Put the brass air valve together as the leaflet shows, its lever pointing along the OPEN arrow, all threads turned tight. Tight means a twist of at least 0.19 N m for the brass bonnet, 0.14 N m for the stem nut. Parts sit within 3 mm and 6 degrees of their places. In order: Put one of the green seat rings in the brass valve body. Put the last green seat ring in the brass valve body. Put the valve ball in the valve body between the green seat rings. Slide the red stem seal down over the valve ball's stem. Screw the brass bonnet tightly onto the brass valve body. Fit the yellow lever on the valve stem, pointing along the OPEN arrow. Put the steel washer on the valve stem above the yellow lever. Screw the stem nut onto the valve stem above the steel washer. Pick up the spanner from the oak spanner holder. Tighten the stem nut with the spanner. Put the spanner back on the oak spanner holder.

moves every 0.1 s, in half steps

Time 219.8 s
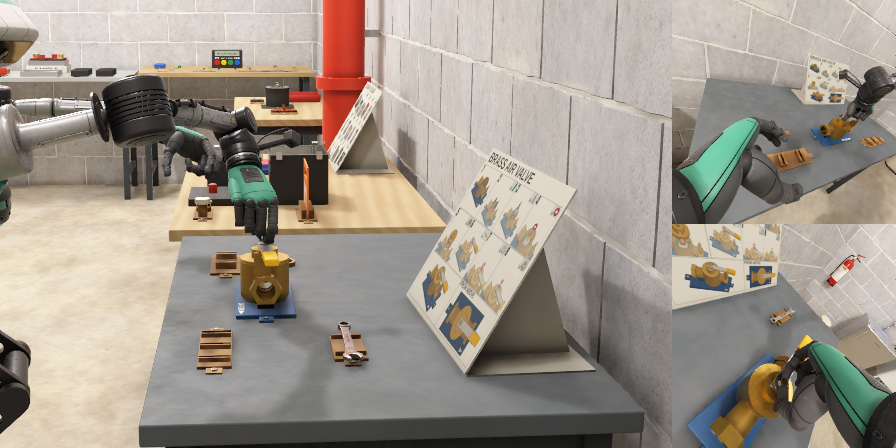C512 R468611717501600499537498407002t517534606i519557608m507545563r490543556l478542551e427548664 L425592808500559419400500501067t515494624i523413625m506412625r490459566l479461559e318564833

Rt500503499i500497499
Rt500499500i500501500
R504500498503494501500
R504500498503464501500t500498500i500502500
R503498497501432502500t500498501i500502500
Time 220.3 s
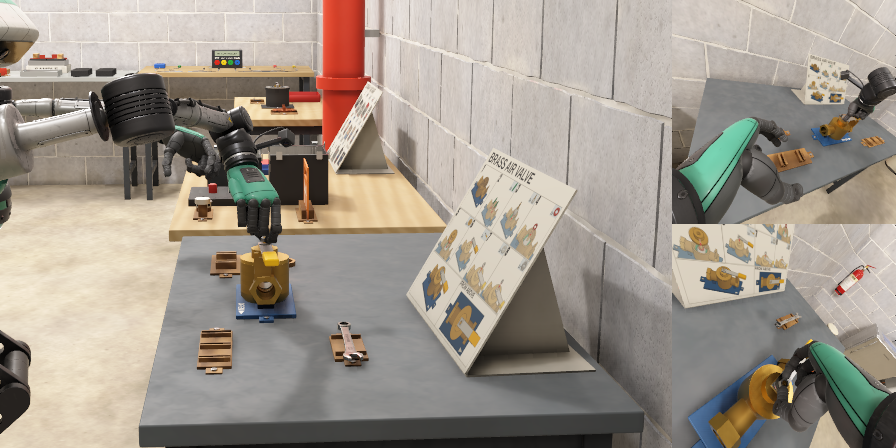C512 R469611717501600499552499415005t517532606i519559608m507545563r490543556l478542551e427547662 L425592808499559419400500501067t515494624i523413625m506412625r490459566l479461559e318564833

R503498497501408502500t500496500i500504500e497470427
R503498497501394502500t500495500i499505500m500499505r500498503l501498503
R501498497499388503500m500499506r500497504l500499503
R502500499501386502500m500500506r500500505l500498505e485500400
R503500501501386502500t501502500m499500506r500499504l500499503
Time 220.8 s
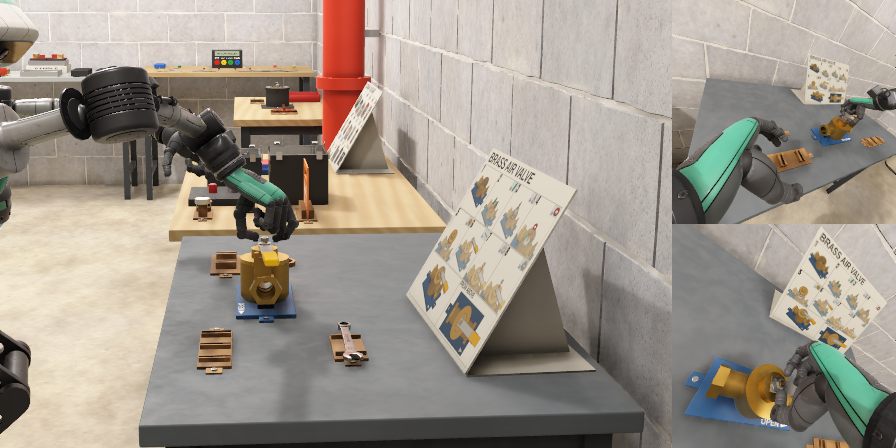C512 R470611716500600499600500496013t517527607i518564608m507544569r490541561l478540555e425543639 L425592808499559419400500501067t515494624i523413625m506412625r490459566l479461559e318564833

R501500502500388500500m499500505r500500502e479518411
R501498502502394499500t500502500r500500502l501500502
R501498502503402501500m500500502r500500502
R503498503503408501500r500500502e491524465
R503496503503412501500r500500502l500500502
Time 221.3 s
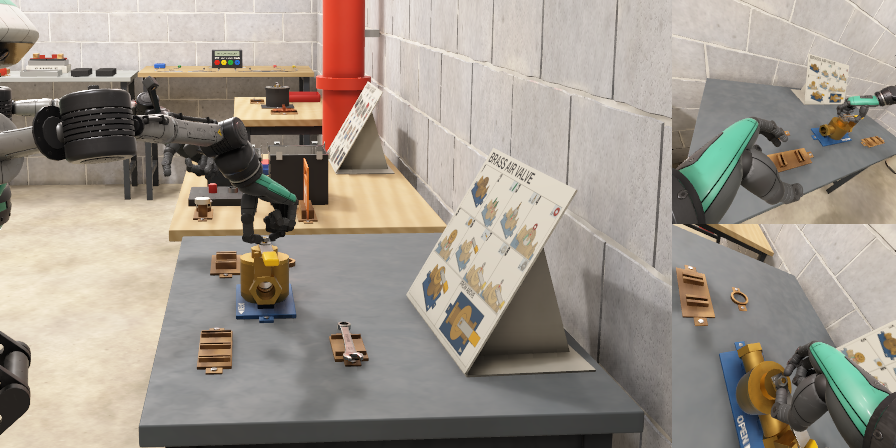C512 R470611717500600498570501572010t517529607i518565608m506544574r490541564l479540558e420548622 L425592808500559420400500501067t515494624i523413625m506412625r490459566l479461559e318564833

R503496503503414501500
R502494506503414501500e512556508
R500498504503410501500r500499501e522570530
R499500503501402502500
R499504503500394500500
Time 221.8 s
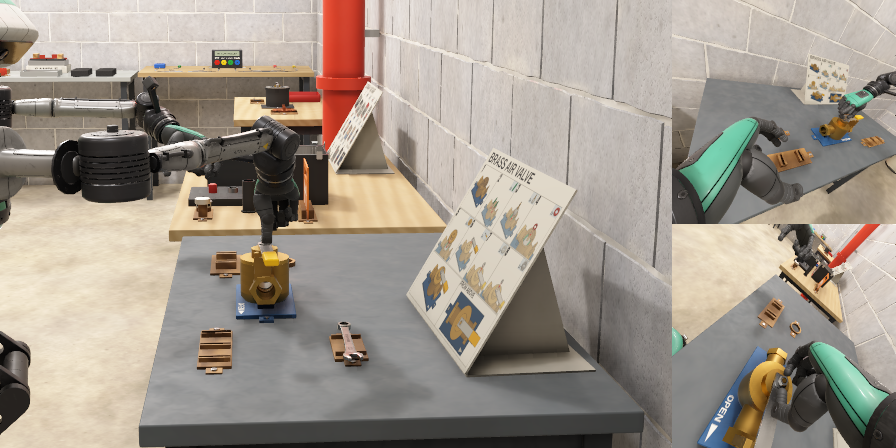C512 R470611717500600499484501599010t517529607i518565608m506544574r490540566l478540559e424562628 L425592808499559420400500501067t515494624i523413625m506412625r490459566l479461559e318564833

R500498504502396499500
R497498503500406500500
R496498502500432500500e512496578
R498498501500466500500
hold
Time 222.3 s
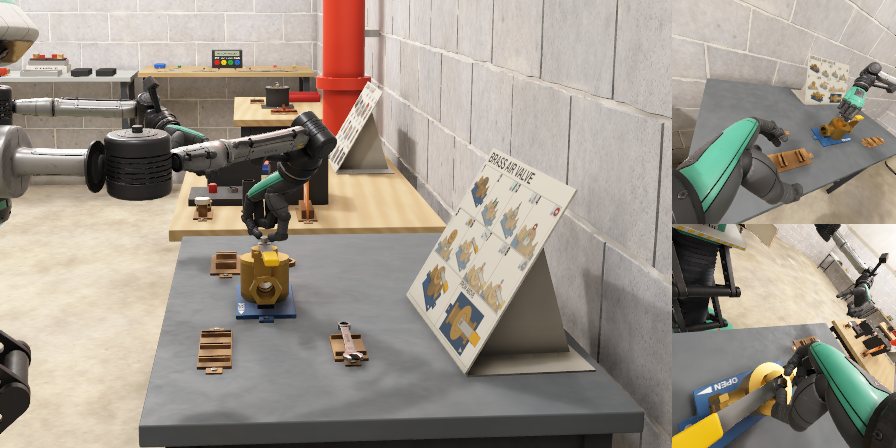C512 R470610718500600501430500572010t517529607i518565608m506544574r490540566l478540559e429565647 L425592808500559419400500501067t515494624i523413625m506412625r490459566l479461559e318564833

hold
hold
hold
R500500500499516498500t500503500i500496500
R502500499500530500500t500505500i500494500
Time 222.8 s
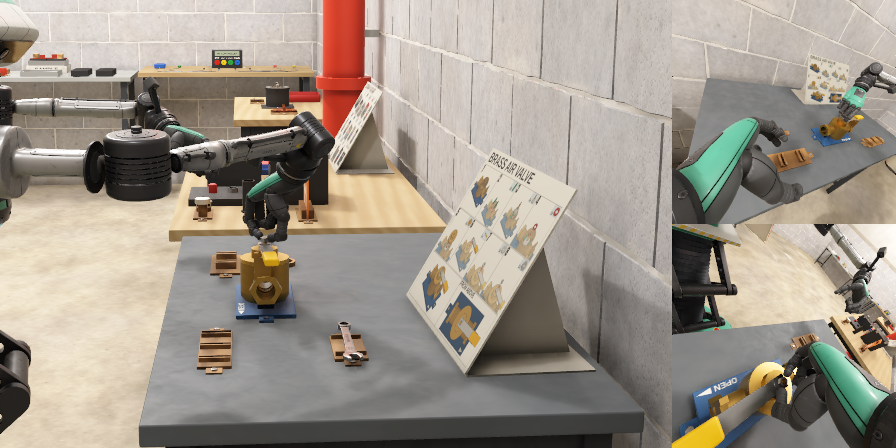C512 R470611718501600500436501577007t517531607i518563609m506544574r490540566l478540559e429565646 L425592808499559419400500501067t515494624i523413625m506412625r490459566l479461559e318564833

R501500497500536500500
R501500497500534500500t500503500i501494500
R501498497500522500500i500499499
R502500499500514500500t500502500
R502502499500534500500t500503500e491492465
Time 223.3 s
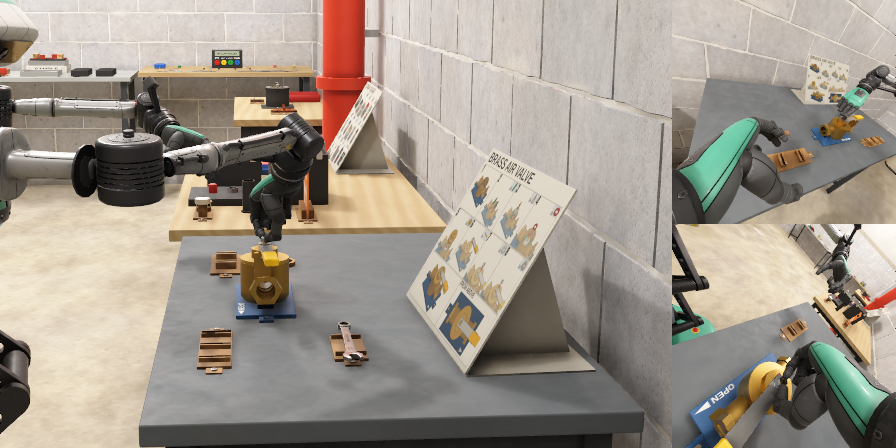C512 R470611718500600499457501590002t517535607i518560608m506544574r490540566l478540559e428565638 L425592808499559419400500501067t515494624i523413625m506412625r490459566l479461559e318564833

R501502497500562500500t500499499i500497499
R502502495500584500500t501502498i501495498m500500498r500501498l501500499
R502500495502596499500t501505496i501492496m500500497r500500497l501500497e475472432
R500500496502596499500t501506497i502492496m500500497r500500497
R500500496502590499500i502492496m500500497r500500497l500500497
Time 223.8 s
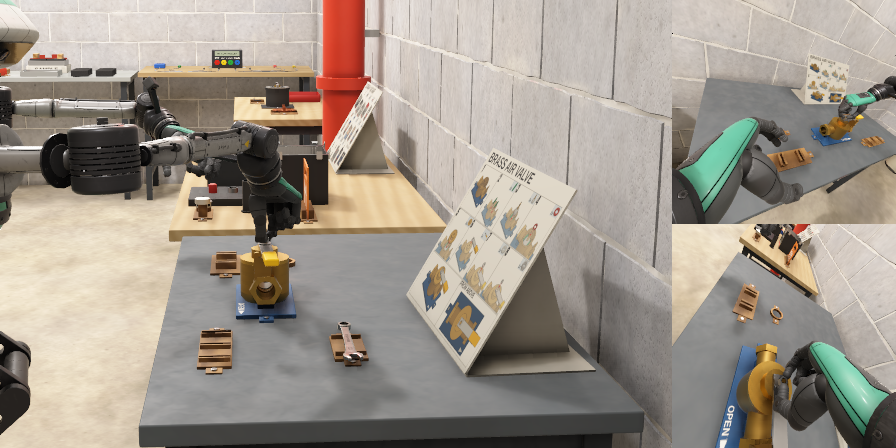C512 R470611717500600499534501594001t518535605i519559608m506544571r490540563l479540557e422559623 L425592808499559419400500501067t515494624i523413625m506412625r490459566l479461559e318564833

R499498498500586500500m500500497r500500497
R499500498500586500500m500500497r500500497l500500498
R499500498500588500500t500506497m500500497r500500497l501501498e506494513
R499500498500594500500
R499500498502602499500m500500497r500501497l500501498
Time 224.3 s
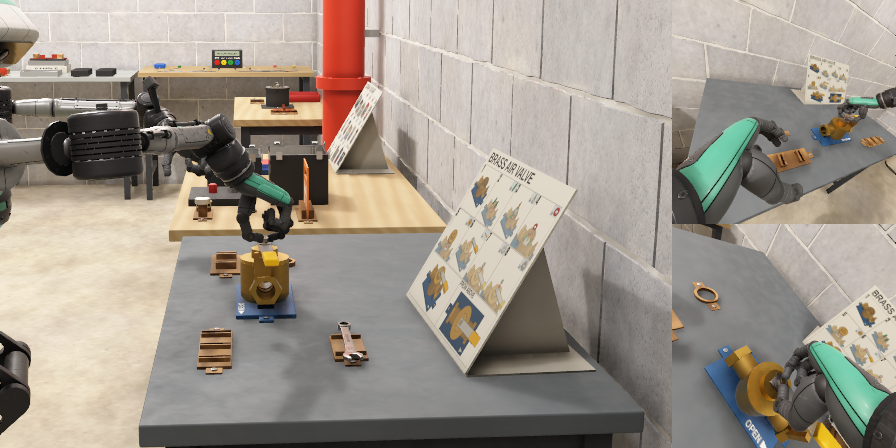C512 R470611717500600499588501547001t517535605i519558608m506544567r490540559l479541554e422554624 L425592808499559420400500501067t515494624i523413625m506412625r490459566l479461559e318564833

R498500501499604498500e523484569
R498500501499604498500t501507497m500500497l500500498
R500500500500606500500e520486592
R500500500500606500500m500501498r499501499l500501499e515488600
R500500500498604501500
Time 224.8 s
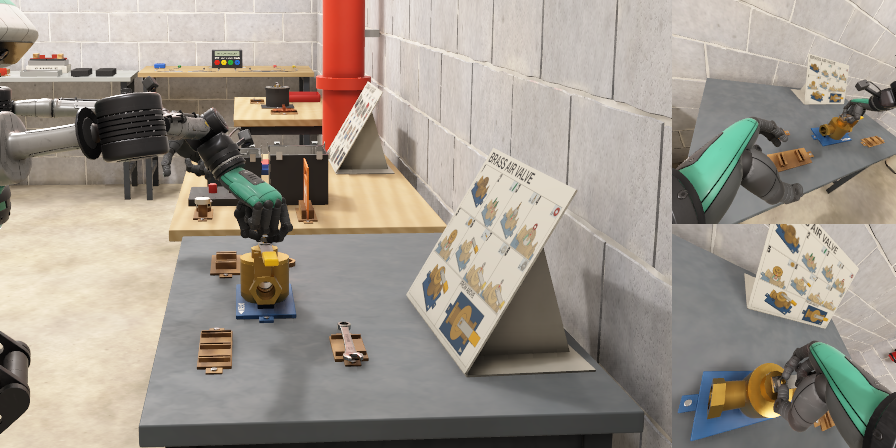C512 R469611717501600500584499446002t517534606i519557608m506545563r490541556l478542551e428551645 L425592808500559420400500501067t515494624i523413625m506412625r490459566l479461559e318564833

R501500502499600503500e500486596
R501500502499592503500t502507497r500502499e491470591
R500498500498574501500e490478572
R502498499499542503500
R504498498501514502500
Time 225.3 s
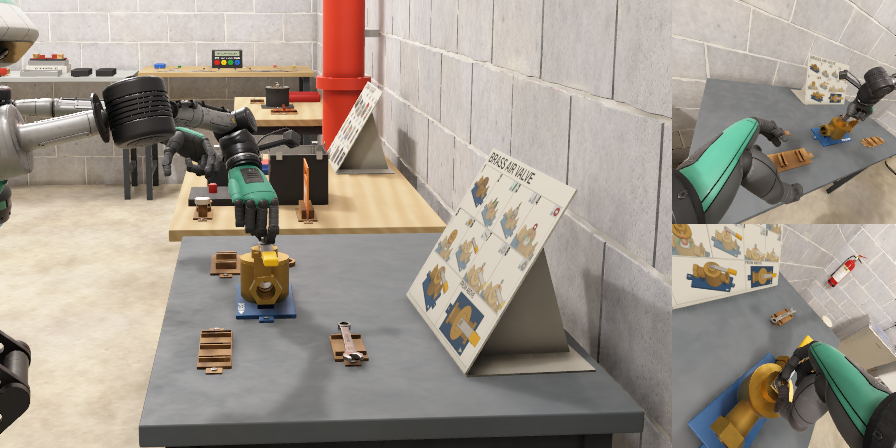C512 R469611717501600499538499407002t516534606i519557608m506545562r490543556l478542551e427548664 L425592808500559419400500501067t515494624i523413625m506412625r490459566l479461559e318564833

hold
hold
R504498498501502502500t502505498i500496498
Rt501501500i500499500
Rt500499500i500501500
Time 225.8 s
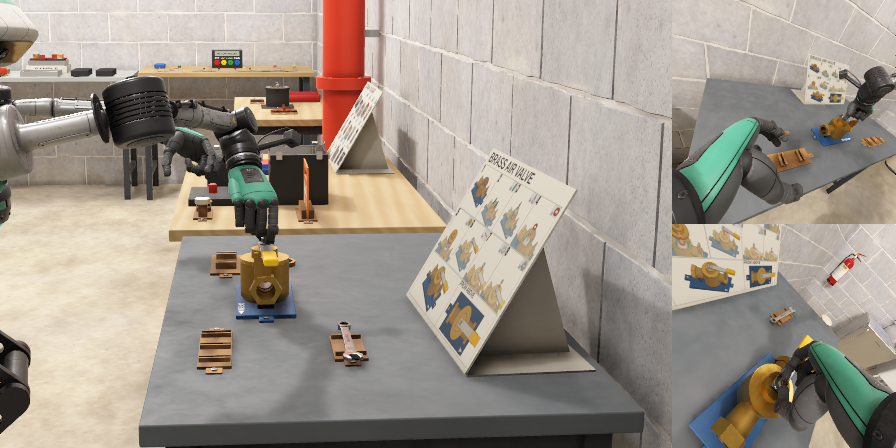C512 R469611717501600499537499407003t516534607i519558608m506545562r490543556l478542551e427548664 L425592808500559419400500501067t515494624i523413625m506412625r490459566l479461559e318564833

R501498497501494502500t500499500i500502500
R504498498501466502500t500498500i500502499e498476479
R504498498499432503500t501497501i500503500e494458455
R503498497499408503500t501495500i500505500m500499503r500499502l500499501
R500498496501396502500i499504500m500499507r500496503l500500503
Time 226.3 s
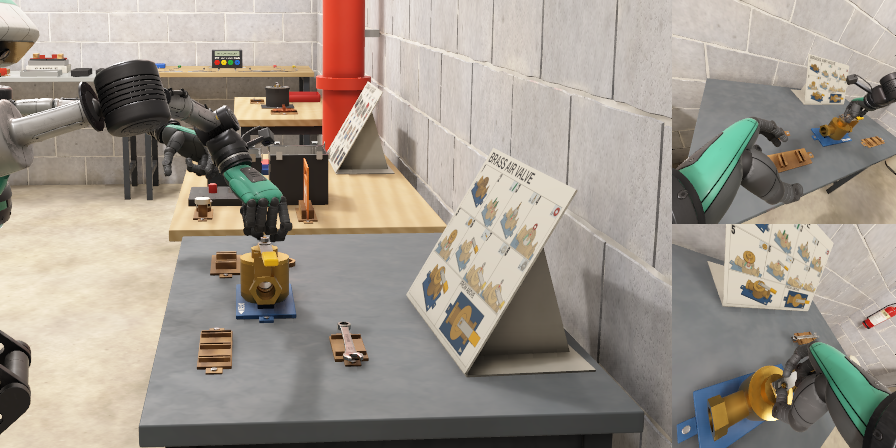C512 R470610717501600499579499439010t516528607i519563608m506544564r490542557l478541552e426542655 L425592808499559419400500501067t515494624i523413625m506412625r490459566l479461559e318564833

R500500496501390502500t501497499m500498507r500499505l500499503
R502500499500388500500t501500500i499501500m500500506r500499504l501498506
R503500501500388500500t501502500m500500505r500501505e482512403
R503500501500388500500l500500503
R503498501501394502500r500500502l500500502
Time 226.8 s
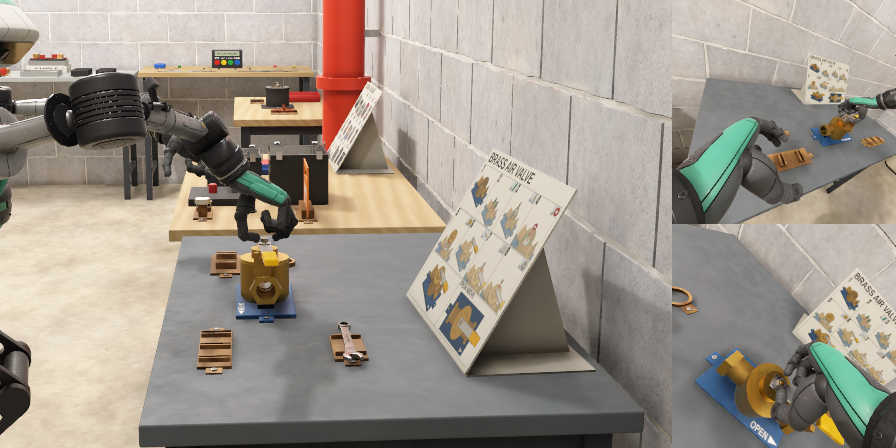C512 R470611717500600499593500536010t518529607i518564608m506543573r490541564l478540558e422544630 L425592808499559419400500501067t515494624i523413625m506412625r490459566l479461559e318564833

R503498501501402502500r500500502e486524447
R503498501502410499500
R503498503503414501500m500500501r500500501
R503500503501416502500r500499501
R503498503501414502500e516560513
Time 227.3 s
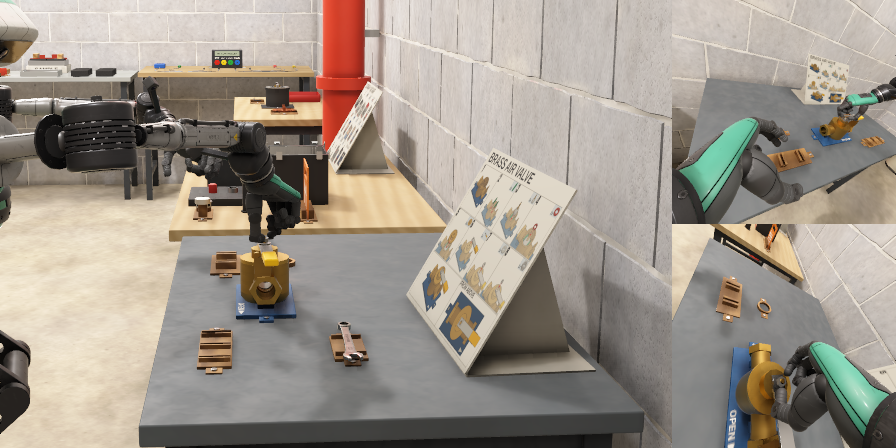C512 R470610717501600498544501590009t518529606i518564608m506543574r490541566l478540559e421552622 L425592808500559419400500501067t515494624i523413625m506412625r490459566l479461559e318564833

R501500502501410502500e520576526
R499502503501402502500
R499500503502394499500
R497500503502396499500
R497500503500406500500
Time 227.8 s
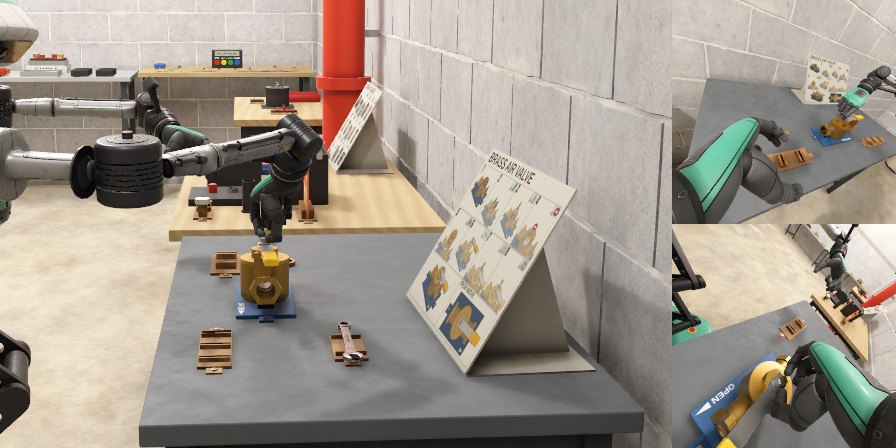C512 R470611718500600500449500586010t518529606i518564608m506543574r490540566l478540559e427565637 L425592808499559420400500501067t515494624i523413625m506412625r490459566l479461559e318564833

R497498503500432500500
R498498501500466500500
hold
hold
hold
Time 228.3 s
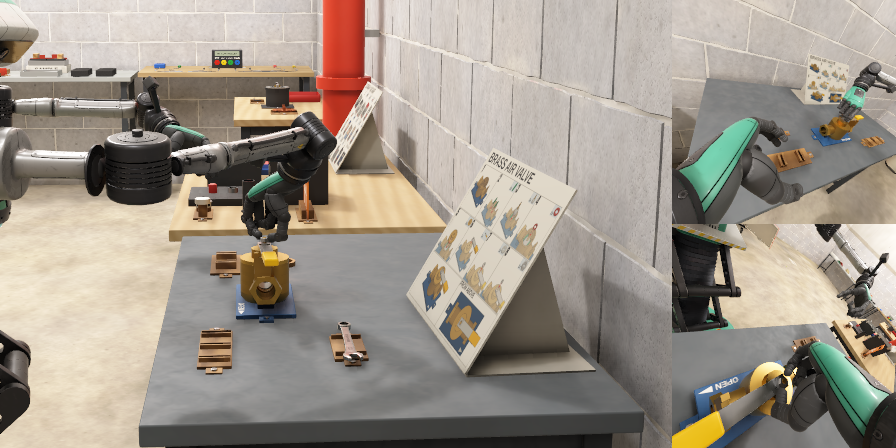C512 R470610718500600501431500572010t518529606i518564608m506543574r490540566l478540559e429566647 L425592808499559420400500501067t515494624i523413625m506412625r490459566l479461559e318564833

hold
R502500499497516499500t500503500i500497500
R502500499497530499500t500505500i500495500e497494467
R501500497500522500500
Rt500503500i501495500
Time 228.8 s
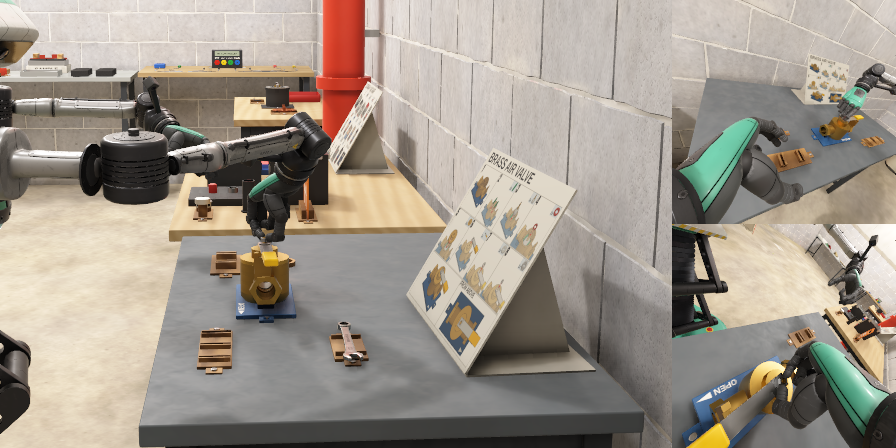C512 R470610718500600499441501581003t518534607i518561608m506543574r490540566l478540559e428565643 L425592808499559420400500501067t515494624i523413625m506412625r490459566l479461559e318564833

Ri500500499
R500500500500506500500t500502500
R501502497500534500500t500502500i500501500
R501502497500566500500t500499499i500498500
R502500495500588500500t500501498i501495498m500500498r500500498l501500499e477486416
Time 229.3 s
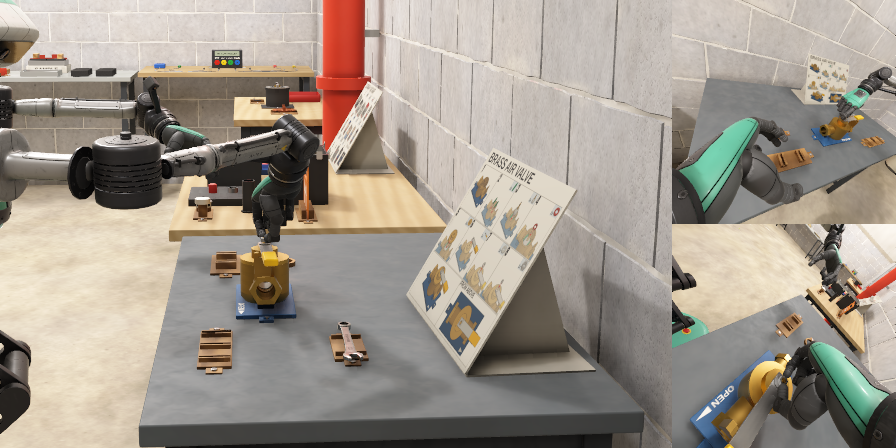C512 R470611718500600499471501596002t517535606i518561608m506543574r490540566l478540559e427565635 L425592808499559419400500501067t515494624i523413625m506412625r490459566l479461559e318564833

R500500496502600499500t500504497i501492497m500500497r500500497l501500497
R500500496502600499500t501506497i501492496m500500497r500500497
R499498498502594499500t501506498i501493497m500500497r500500497l500500498
R499498498501590497500m500500497r500500497l500500498e484458474
R499498498501588497500m500500497r500500497l500500498
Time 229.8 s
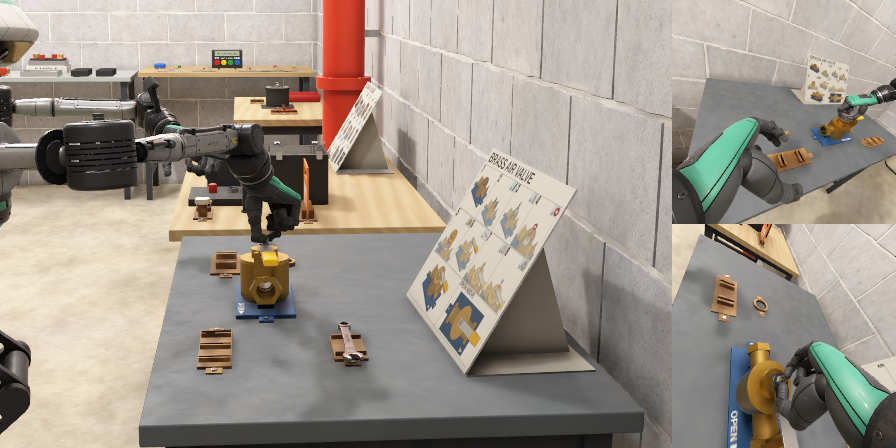C512 R470611717500600499548501588000t517536605i518559608m506543570r490540562l479540556e421557621 L425592808499559419400500501067t515494624i523413625m506412625r490459566l479461559e318564833

R497500499500592500500t501507497i501493496m500500497r500500497l501501498e503492507
R498500501501600502500m500500497r500501497l501501498
R500500500502606499500
R500500500499608498500m500500497r500501498l500500498
R500500500499608498500e526486585
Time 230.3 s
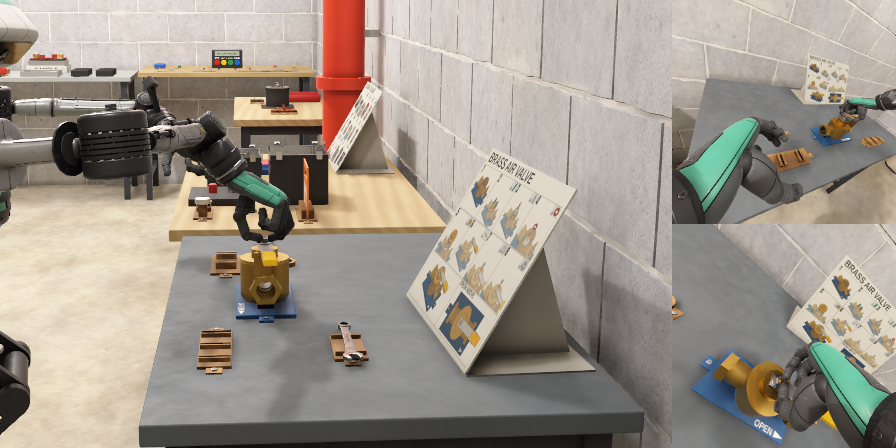C512 R469611716500600500599500515001t516535606i518557607m506543565r490541558l479541553e425555629 L425592808499559420400500501067t515494624i523413625m506412625r490459566l479461559e318564833

R499500503500608500500e522482597
R499500503498610501500t503508497i501495498m500501499r499501499l500501499e517486606
R500502504498610501500
R500502504499606503500e501486600
R502502504499594503500t505509496m500501499r500502499e491462595
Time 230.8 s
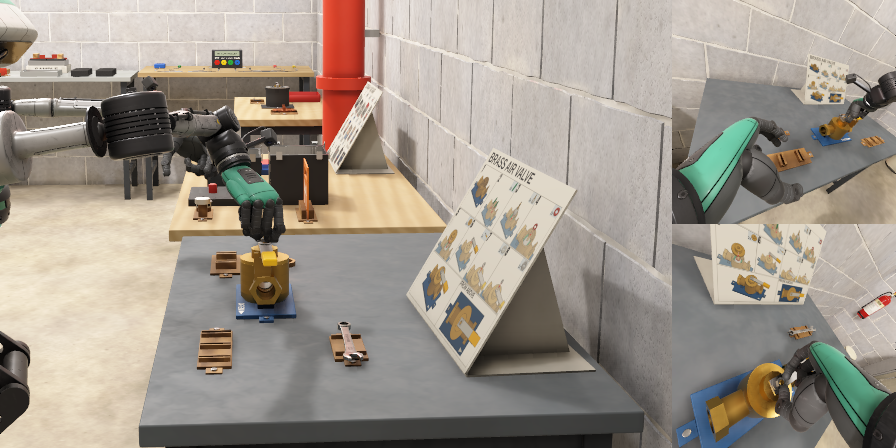C512 R468611717501600500561500420001t515534607i519557607m506544563r490542556l478542551e428552654 L425592808500559420400500501067t515494624i523413625m506412625r490459566l479461559e318564833

R503502503498576501500e486462578
R505500502498544501500
hold
hold
hold
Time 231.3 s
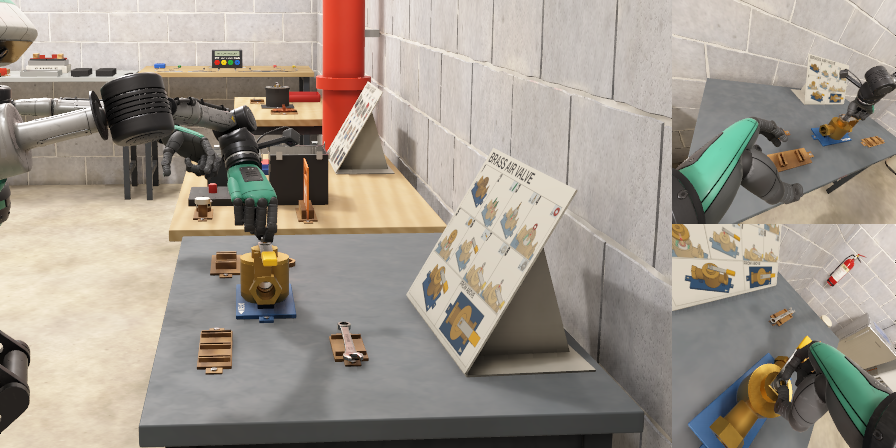C512 R468610717501600499538499407002t516534607i519557608m506545562r490543556l478542551e426547664 L425592808500559419400500501067t515494624i523413625m506412625r490459566l479461559e318564833

R504504498501502502500t503506497i501496498
Rt500501500i500499500
Rt500499500i500501500
R504504498500494504500t500498500i500502500
R504502498499466503500t501498500i500503500
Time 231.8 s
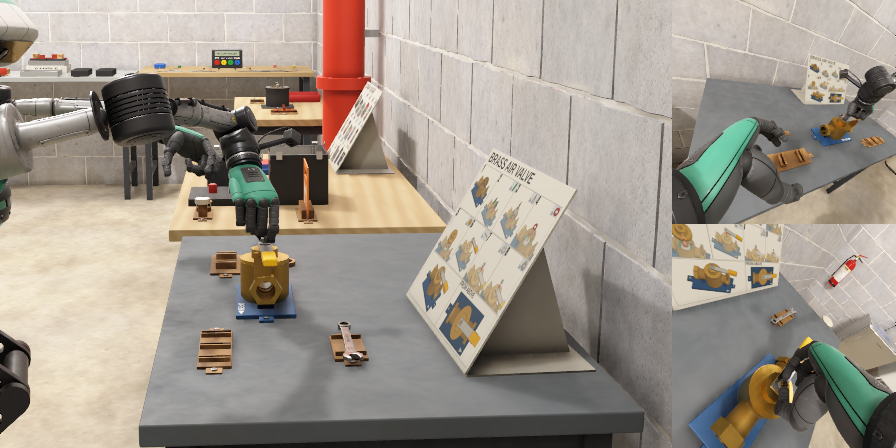C512 R469611717501600499541499409005t515532606i519559608m506545562r490543556l478542551e426547664 L425592808499559419400500501067t515494624i523413625m506412625r490459566l479461559e318564833

R503498497499432503500t501497500i500503500e500478450
R500498496501408502500t501495501i499505500m500499503r500499502l500499501
R500498496501396502500t501496501m500499506r500496503l501497503e494480411
R502498499500390500500t501497500r500499505l500498505
R503498501500388500500t502501499m500500506r500499503e483494400
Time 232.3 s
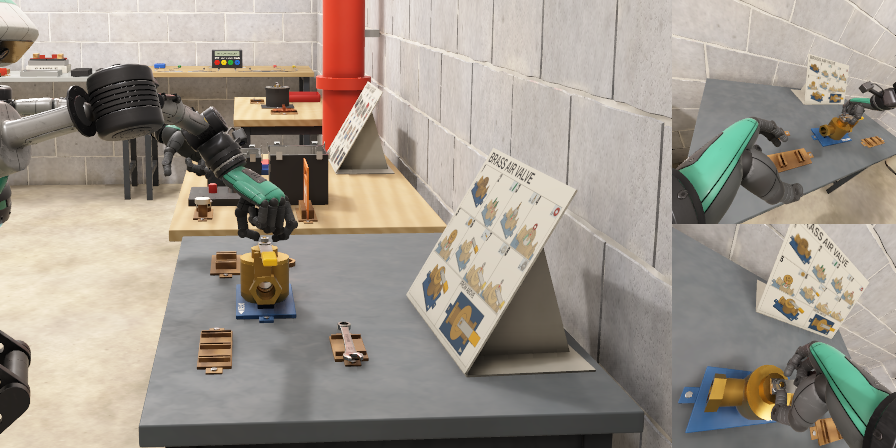C512 R470610717500600499597499476012t517527607i518564608m506544568r490541560l478539555e425542644 L425592808499559419400500501067t515494624i523413625m506412625r490459566l479461559e318564833

R502500499500388500500t501502499m500500506r500501505l500500502
R503498501501390502500l501500502
R503498501501396502500e481520430
R503500501500402500500m500500501r500500502l500500502
R503498501502408499500m500500501l500500502
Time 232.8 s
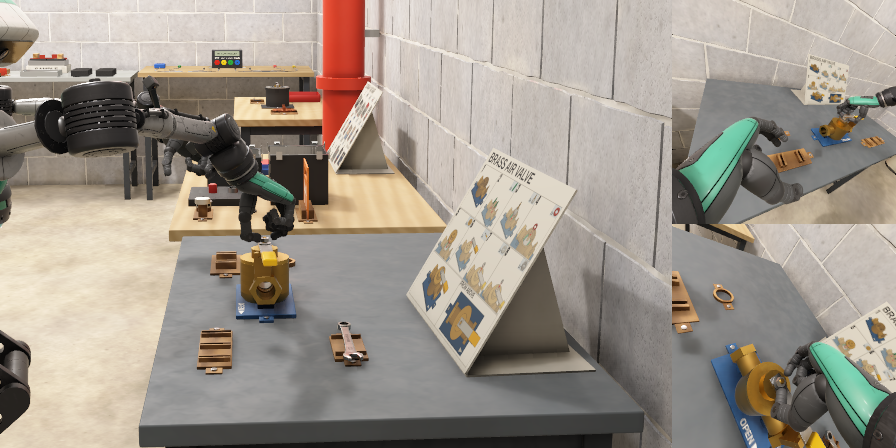C512 R470610717501600498575501567010t518529606i518564608m506544574r490541565l478539558e421546624 L425592808500559420400500501067t515494624i523413625m506412625r490459566l479461559e318564833

R503500501503414501500r500499501
R503498503501418502500r500499501
R503498503501414502500e516560513
R502500504501410502500e521570528
R501502502501402502500
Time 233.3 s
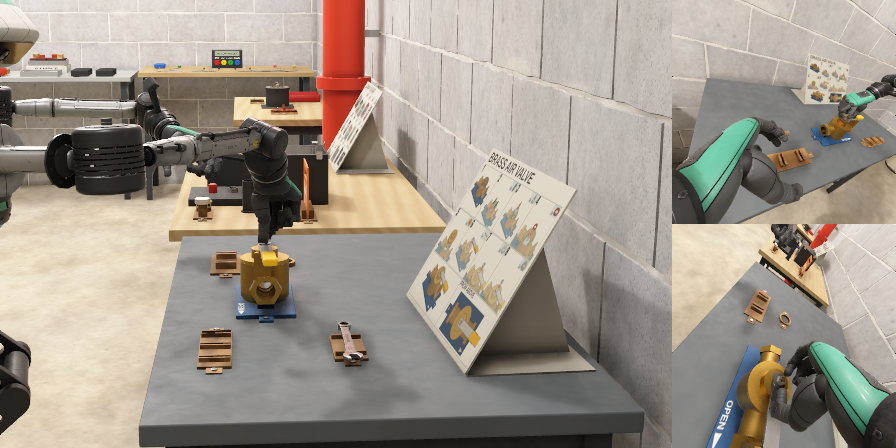C512 R470611717500600499513501599010t518529606i518564608m506544574r490540566l478539559e423559624 L425592808499559420400500501067t515494624i523413625m506412625r490459566l479461559e318564833

R499498503500394500500
R497500503500396500500
R497500503500406500500
R496500502500430500500e512498578
R498500501500466500500
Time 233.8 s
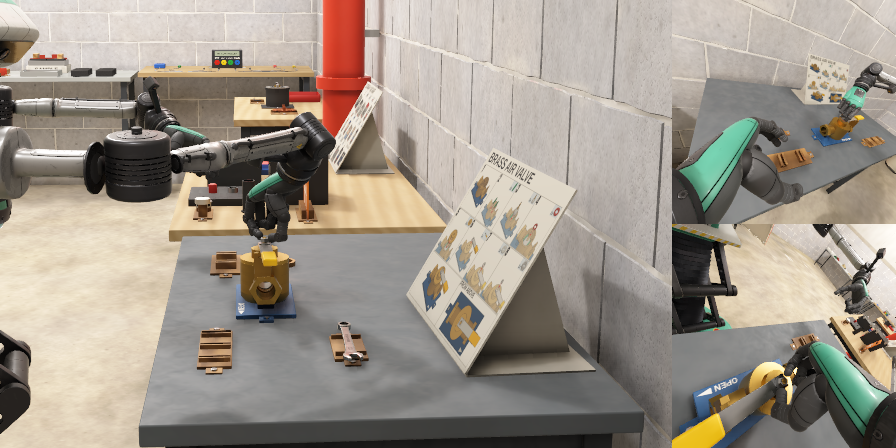C512 R470610718500600500431500573010t517529606i518564608m506544574r490540566l478539559e429565646 L425592808499559419400500501067t515494624i523413625m506412625r490459566l479461559e318564833

hold
R499500498
hold
R500500500500512500500t500505500i501495500
R500500500500534500500
